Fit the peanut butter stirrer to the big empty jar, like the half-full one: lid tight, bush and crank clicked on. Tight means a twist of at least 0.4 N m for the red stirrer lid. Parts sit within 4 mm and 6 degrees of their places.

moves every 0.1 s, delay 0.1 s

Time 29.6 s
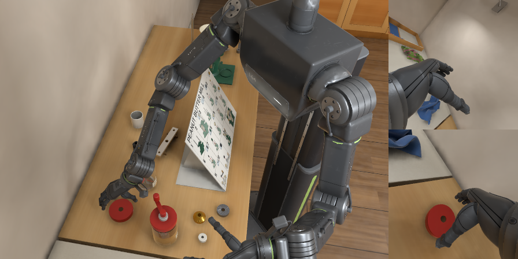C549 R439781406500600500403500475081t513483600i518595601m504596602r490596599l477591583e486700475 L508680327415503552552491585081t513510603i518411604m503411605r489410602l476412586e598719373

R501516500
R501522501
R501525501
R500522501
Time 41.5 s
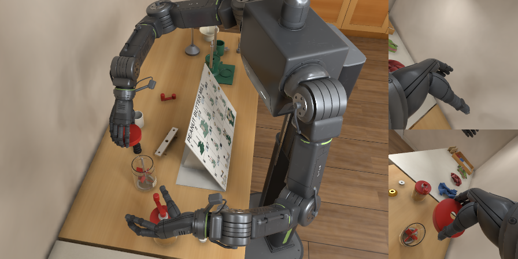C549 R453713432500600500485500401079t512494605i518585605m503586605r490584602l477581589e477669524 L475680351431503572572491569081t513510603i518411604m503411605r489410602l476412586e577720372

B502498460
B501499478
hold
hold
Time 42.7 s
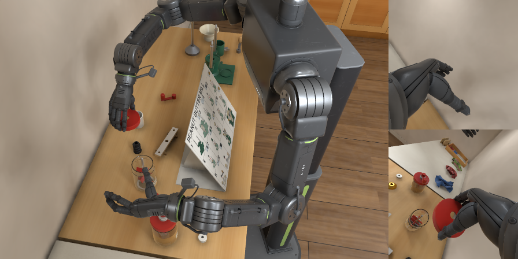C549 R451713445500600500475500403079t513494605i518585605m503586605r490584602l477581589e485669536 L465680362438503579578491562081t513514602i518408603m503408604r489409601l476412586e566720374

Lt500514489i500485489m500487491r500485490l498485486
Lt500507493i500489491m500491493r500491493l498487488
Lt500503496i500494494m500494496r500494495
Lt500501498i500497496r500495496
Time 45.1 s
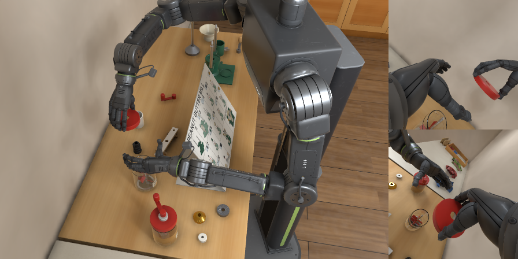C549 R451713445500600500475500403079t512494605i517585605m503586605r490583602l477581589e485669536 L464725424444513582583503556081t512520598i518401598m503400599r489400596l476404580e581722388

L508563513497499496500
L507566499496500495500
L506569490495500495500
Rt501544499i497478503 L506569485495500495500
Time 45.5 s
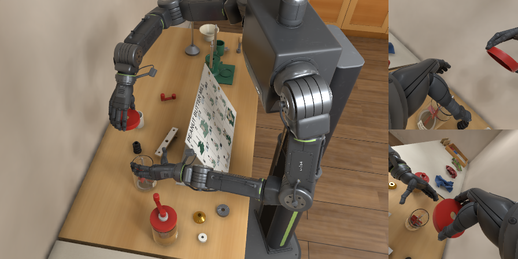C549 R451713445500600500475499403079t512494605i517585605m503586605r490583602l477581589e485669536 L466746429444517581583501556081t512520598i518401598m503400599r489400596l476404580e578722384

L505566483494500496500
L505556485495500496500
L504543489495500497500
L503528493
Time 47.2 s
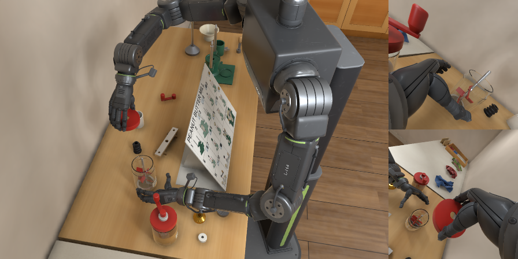C549 R451713445500600500475500403079t512494605i517586605m503586605r490584602l477581589e485669536 L468772423445526580583500556081t512520598i518401598m503400599r489400596l476404580e565720375

Li500501500m500501500r500501500l500501500
L499501503t500498501r500503502l500502501
L497504506t500491504i500505502m500503501
L492508511t500498501i500501501m500502502
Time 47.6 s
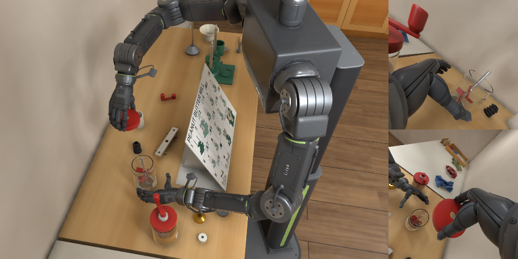C549 R451713445500600500475500403079t514494605i517586605m503586606r489583602l477581589e485669536 L468772423445526580583500556081t512520598i518402598m503401599r489401597l477406582e565720375

L488512517t500494503i500502501m500502501
Rt499543499 L485513522t501481505i500508503m500505501
L484512524t500499500i500501500m500501500
L484510524500500499500t500491502i500505502m500504502
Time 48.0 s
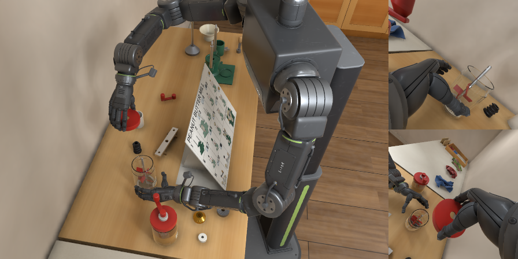C549 R451713445500600500475500403079t514494605i517586605m503586606r489583602l477581589e485669536 L464775428445525580583500556081t512510602i517406600m503404601r489403598l477408583e559721380

L485508523t500513496i500495499m500498500
L487506520
L490504516
L494503510
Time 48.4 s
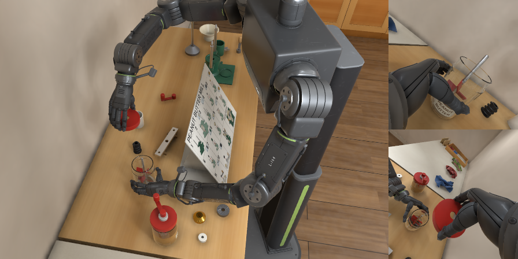C549 R451713445500600500475500403079t513494605i517586605m503586606r489583602l477581589e485669536 L459778436446525580583500556081t513514601i518405601m504405601r489403598l477408583e552721388

Lt500501499
hold
Lt500499500i500502501r500501500l499499499
Rt498543499i498478503r502492501 Lt500493504i500508504m500505503r500506504l500509505
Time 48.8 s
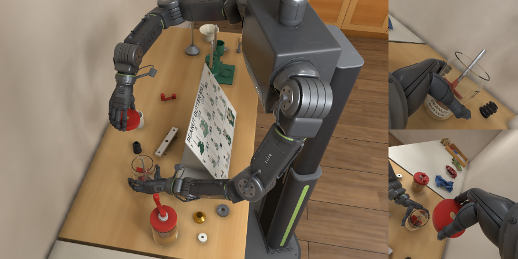C549 R451713445500600500475500403079t513494605i517586605m503586606r489583602l477581589e485669536 L457779438446526580583500556081t513517599i518404600m503404601r489403598l477408583e549721391

Lt500489505i500513505m500511504r500512504l500513507
Lt500489504i500513503m500511503r500512503
L501499500t500501499i500499499m500510501r500511501l499501501
Li500495499m500506501r500505500
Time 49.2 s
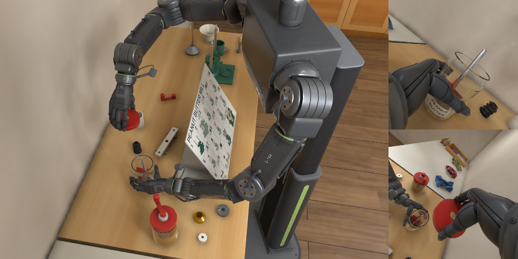C549 R451713445500600500475500403079t512494605i517585605m503586606r489583602l477581589e485669536 L457779438446526580583500556081t513513602i517414604m504413605r490414602l477419589e549721391

Lt500499500i500502501m500501500r500501500l499501501
Lt501480505i500518503m500503501r500502500
Lt501463504i500526503m500508501r500504501l500501501
Lt502453500i500525501m500513500r500507501l500502501
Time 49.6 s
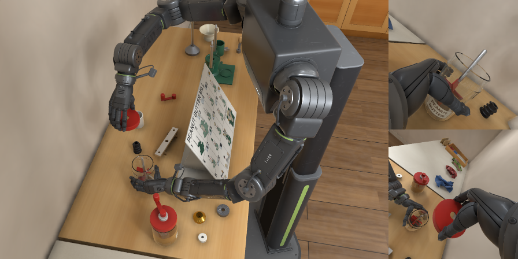C549 R451713445500600500475500403079t512494605i517585605m503586606r489583602l477581589e485669536 L457779438446526580583500556081t513511602i518416605m504416605r489417602l477419590e549721391

Lt502456499m500514500r500508501l501504501
Li499524501l500504502
Ll500503501
Lm500514499l500504502
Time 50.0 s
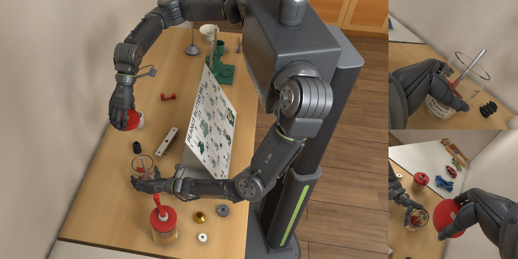C549 R451713445500600500475500403079t512494605i517585605m503586606r489583602l477581589e485669536 L457779438446526580583500556078t513508603i518417605m504417606r489417602l477419589e549721391

Rt501543499m501486500 Lt500458498r501508501l501502501
hold
Ll501504502
R501500499
R502503499500497500500
R503507498500493500500
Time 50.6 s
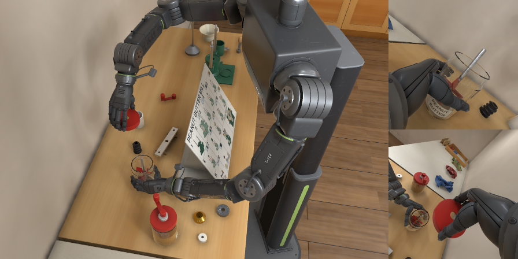C549 R451713445500600500475500403079t512494605i517585605m503586606r489583602l477581589e485669536 L457779438446526580583500556078t514507604i517416605m503417605r489417602l477419590e549721391

R505514497500488500500
R506520495500483500500 Lt499458498
R507526494500479500500
R508528494500477500500
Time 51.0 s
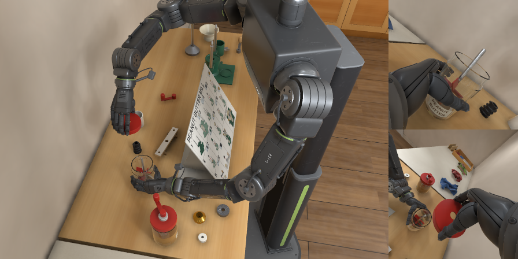C549 R452718444500600500489500401079t512494605i517585605m503586605r489583602l477581589e485671535 L457779438446526580583500556078t513507604i517416605m503417605r489417602l477419590e549721391

R507529494500476500500
R508530494500476500500 Lt498459498
R507530494500476500500
R508530493500476501500
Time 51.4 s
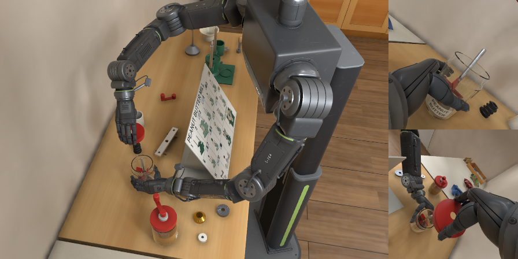C549 R454727442500600500515500401079t512494605i517585605m503586605r489583602l477581589e485675530 L457779438446526580583500556078t513507604i517416605m503417605r489417602l477419590e549721391

R508529493500476501500
R508529494500476501500
R508529494500476500500
R507529494500476500500
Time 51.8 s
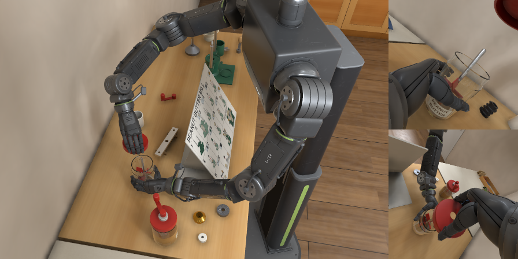C549 R456737441500600500541500409079t512494605i517585605m503586605r489583602l477581589e484680522 L457779438446526580583500556078t513507604i517416605m503417605r489417602l477419590e549721391

R507528494500476500500
R507526494500478501500t502542499i498479502 Lt497459498i500524501r501509501
R506521495501482501500
R505515497501487501500
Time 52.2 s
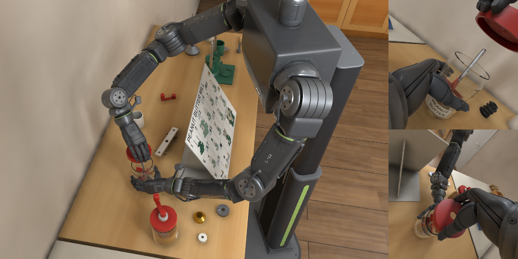C549 R458746439500600499563499423079t513494605i517585605m503586605r489583602l477581589e484684513 L457779438446526580583500556078t513507604i517417605m503417605r490417602l477419590e549721391

R503508498
hold
hold
hold
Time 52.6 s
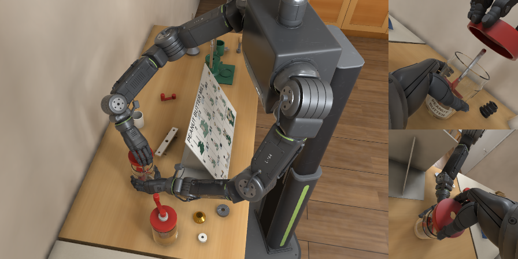C549 R458749438500600500570500428079t514494605i517585605m503586605r489583602l477581589e485685508 L457779438446526580583500556078t513507604i517417605m503417605r490416602l477419589e549721391

R501500500t499542499i498479503m502485500r501491501
R501502501e498498497
R501506501501500500500
R501513502
R500519501502500500500t498542499
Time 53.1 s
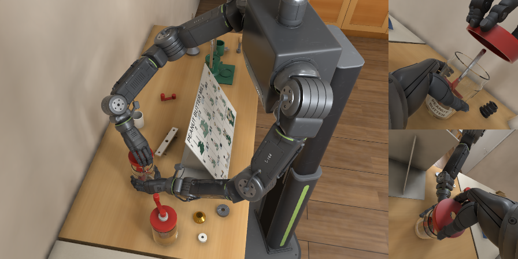C549 R458751438500600501570501428079t514494605i517586605m503586605r489583603l477581589e484685508 L457779438446526580583500556078t513507604i517417605m503417605r490416602l477419589e549721391

R501523502
R501523501502500500500
R501520501 Lt497460498l502505502
R501516500
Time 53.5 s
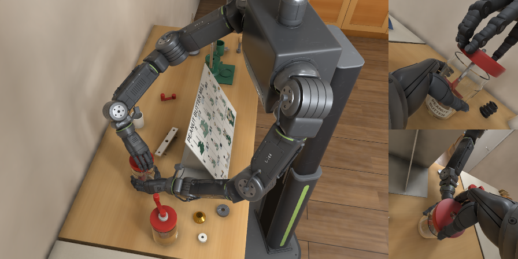C549 R458758439500600503570502428079t513494605i517586605m503586605r489583602l477581589e486687504 L457779438446526580583500556078t513507604i517417605m503417605r490416602l477419589e549721391

R501512500
R502508500t497542499r502491501
R501504500
hold
